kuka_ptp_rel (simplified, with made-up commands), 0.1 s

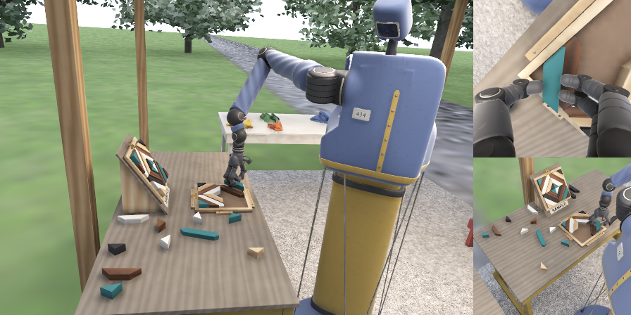R joints 77 135 -126 132 -47 -21 83, 31 -639 897, 1 0 -100, 99 -13 1, 25, tips 0 -25 159, 15 23 160, -15 23 161. Torso joints 867. Base. Camera 1479 120 1659, -83 -44 -35, -49 87 6

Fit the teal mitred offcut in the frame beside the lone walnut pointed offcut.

PTP_REL {A1 0.13, A2 -0.14, A3 -0.28, A4 -0.13, A5 0.16, A6 -0.11, A7 -0.05}
GRIP(10.7)
